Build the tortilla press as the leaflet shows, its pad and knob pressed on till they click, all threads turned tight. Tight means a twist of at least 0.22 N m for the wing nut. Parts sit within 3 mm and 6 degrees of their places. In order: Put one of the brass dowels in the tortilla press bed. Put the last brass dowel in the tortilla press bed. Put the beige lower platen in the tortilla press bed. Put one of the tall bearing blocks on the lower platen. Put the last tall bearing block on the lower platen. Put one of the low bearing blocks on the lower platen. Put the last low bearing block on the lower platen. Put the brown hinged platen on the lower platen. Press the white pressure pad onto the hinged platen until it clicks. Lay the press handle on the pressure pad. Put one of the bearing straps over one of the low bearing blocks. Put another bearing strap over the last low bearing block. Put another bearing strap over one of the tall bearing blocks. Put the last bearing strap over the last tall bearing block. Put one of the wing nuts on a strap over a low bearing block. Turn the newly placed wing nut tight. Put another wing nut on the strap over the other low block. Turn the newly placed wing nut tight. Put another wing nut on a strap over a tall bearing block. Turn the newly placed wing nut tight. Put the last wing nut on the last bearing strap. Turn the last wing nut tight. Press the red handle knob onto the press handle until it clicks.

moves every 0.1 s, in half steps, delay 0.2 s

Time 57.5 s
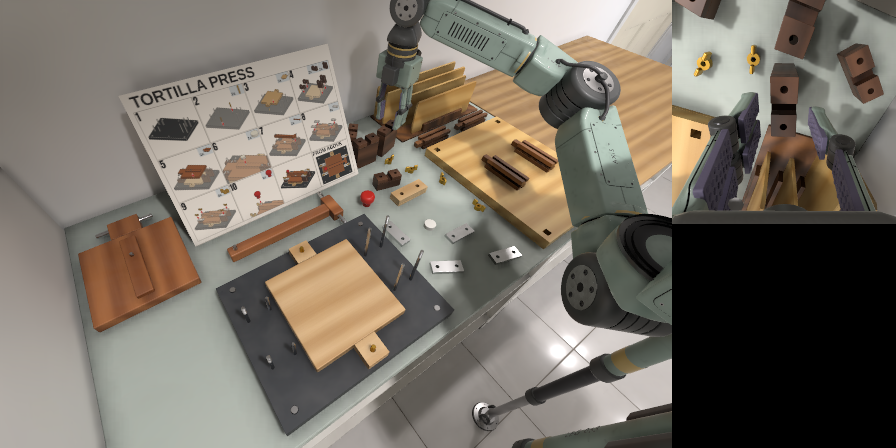C551 R539610434500600500422500562044e616572393

hold
hold
R500514500
R500530500
R502542501
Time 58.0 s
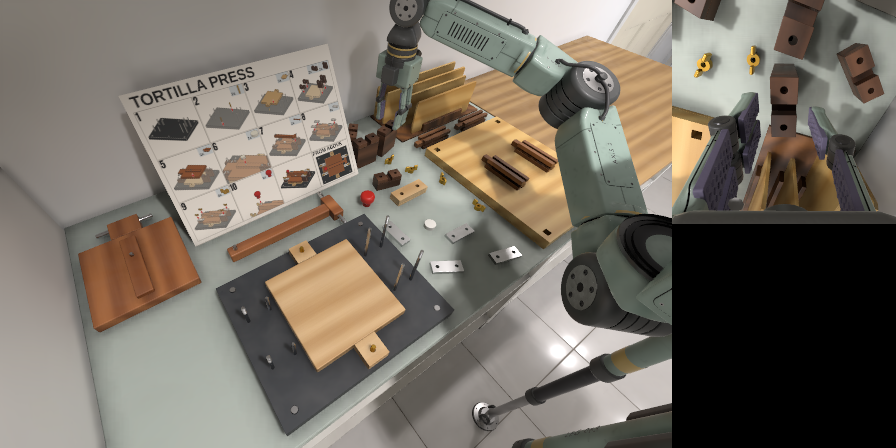C551 R538611434500600500421500562044e616573393

R502544501e509516505
R500536500e509510502
R500522500
R500510500
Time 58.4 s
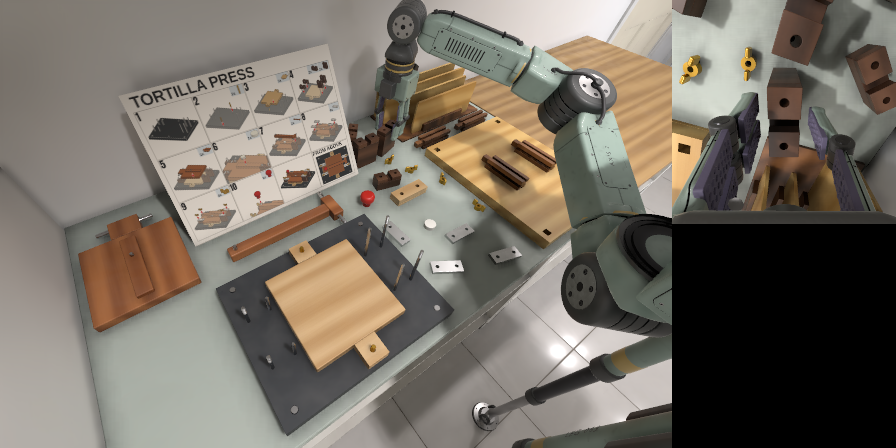C551 R539619434500600500421500562044e618576394

hold
hold
R500500500500500500460
R500500500500500500460
R500500500500500500460
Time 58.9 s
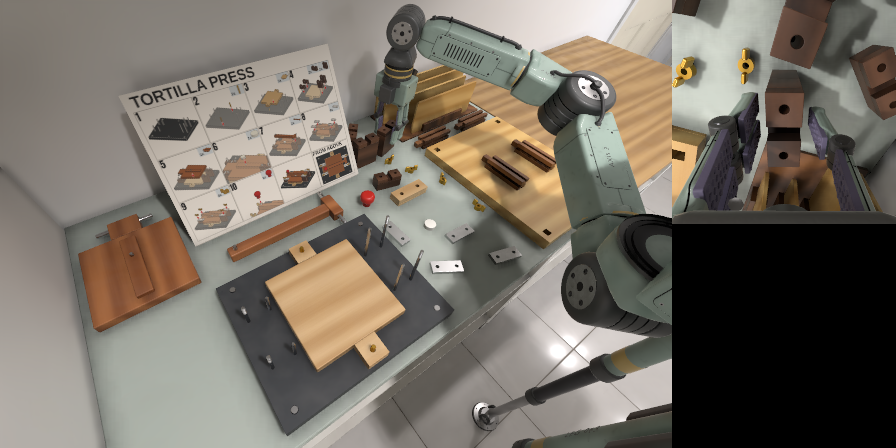C551 R539621434500600500421500562044e618577394

R500500500500500500463
hold
hold
hold
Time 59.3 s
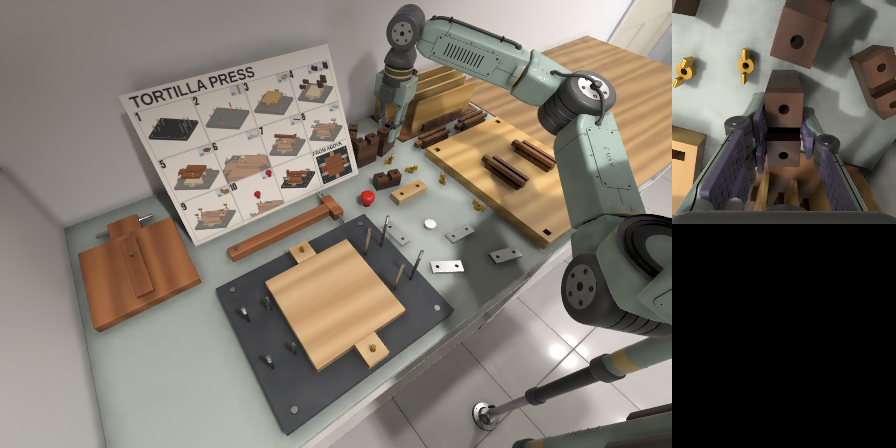C551 R539621434500600500421500562026e618577394

hold
hold
hold
R500484500
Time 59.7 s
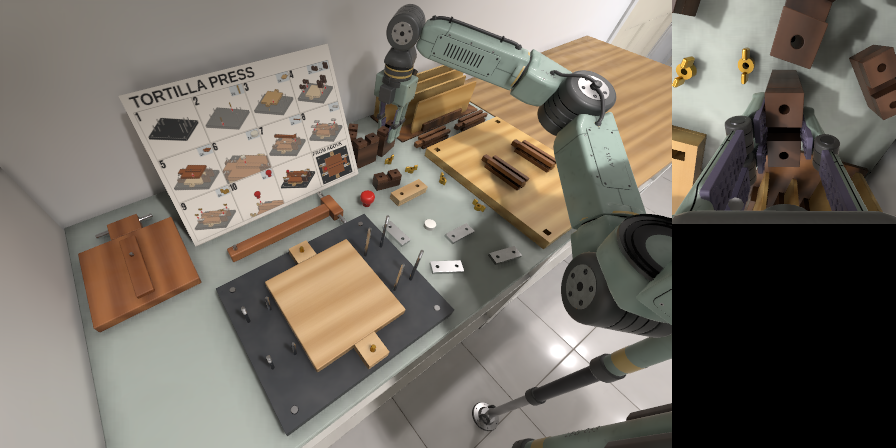C551 R539621434500600500421500562025e618577394

R500462500
R498436499500502500500
R498416499501504498500e481456485
R499398494501506498500e474446481
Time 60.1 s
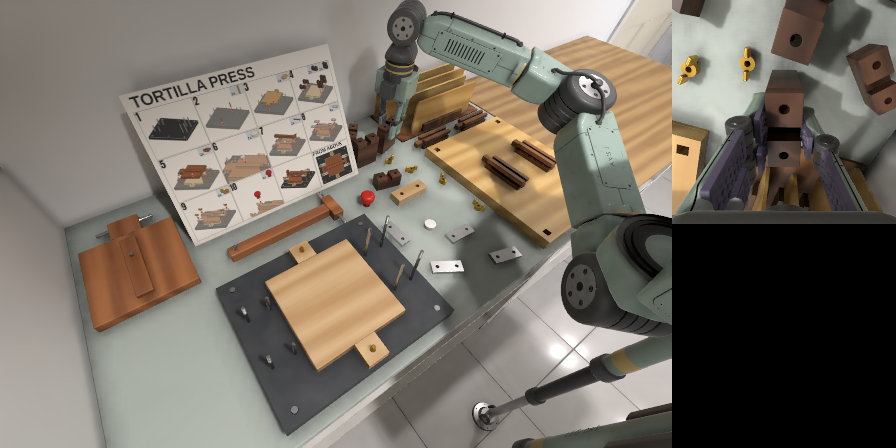C551 R539615434500600499422500562025e616574394

R499388489500508500500e471446479
R494398472500508500500e476450478
R490418451500508500500e486454479
R484450421500510500500e509468482
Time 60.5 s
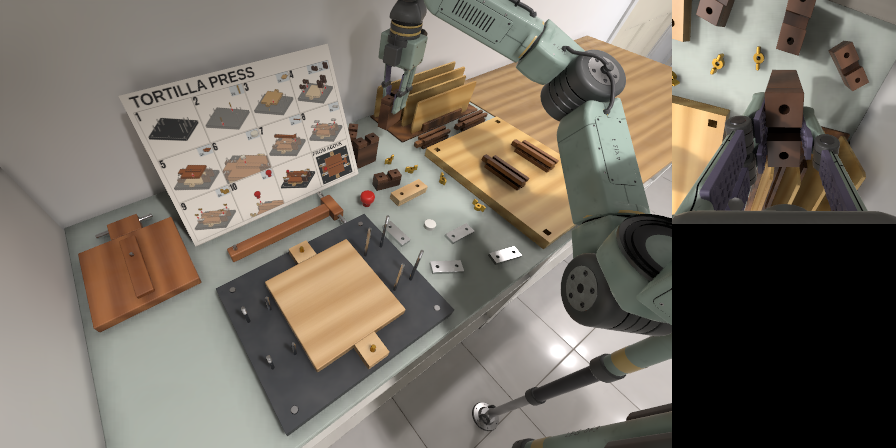C551 R538593432500600500425500566025e611563389

R482484398500512500500e523480488
R481500387498510499500e524484489
R480502384497510500500e517482488
R479502380497512500500e507490495
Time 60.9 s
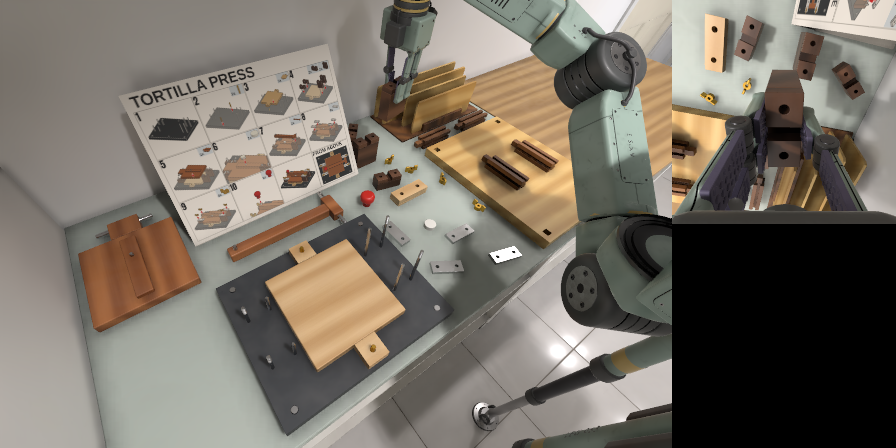C551 R535584414500600501430499572025e615557386

R479500380497512500500e492504504
R477500382497510500500
R479502383498510499500e476500501
R479500380498510499500e468502502
